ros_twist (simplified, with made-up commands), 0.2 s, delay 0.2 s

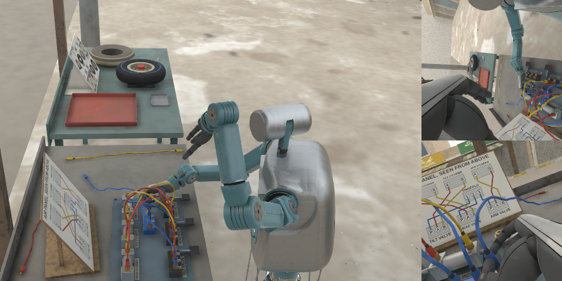R 582 -8 918, 14 87 -48, 99 -16 -1, 2, tips 18 35 106, 19 58 108, 7 45 62. L 388 277 1392, 58 5 -81, 0 100 6, 96, tips 15 12 123, 21 -106 124, 4 -106 125. Base. Camera 205 1564 2153, 8 -87 -49, -99 -13 7

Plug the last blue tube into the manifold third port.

right_twist: {linear: {x: 0.012, y: 0.006, z: -0.022}, angular: {x: 0.17, y: -0.20, z: 0.05}}
right_gripper: {position: 0.000}
right_thumb: {thumb_x: 0.005, thumb_y: 0.001, thumb_z: -0.001}
right_index: {index_x: 0.000, index_y: 0.000, index_z: 0.000}
right_middle: {middle_x: 0.000, middle_y: 0.000, middle_z: 0.000}
left_twist: {linear: {x: 0.000, y: 0.000, z: 0.000}, angular: {x: 0.00, y: 0.00, z: 0.00}}
left_gripper: {position: 0.096}
left_thumb: {thumb_x: 0.000, thumb_y: 0.000, thumb_z: 0.000}
left_index: {index_x: 0.000, index_y: 0.000, index_z: 0.000}
left_middle: {middle_x: 0.000, middle_y: 0.000, middle_z: 0.000}
cmd_vel: {linear: {x: 0.000, y: 0.000}, angular: {z: 0.00}}
